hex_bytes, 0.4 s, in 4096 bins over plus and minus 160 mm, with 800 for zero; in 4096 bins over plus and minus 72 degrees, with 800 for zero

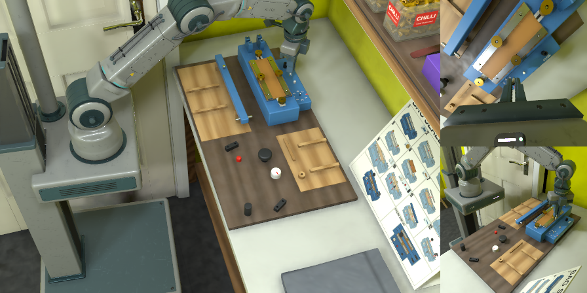R 216 1239 1383, 0 100 -1, 42 1 91, 5. Camera 1383, 0 76 65, 100 0 0

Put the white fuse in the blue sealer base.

9C9BA390D803802671FF6
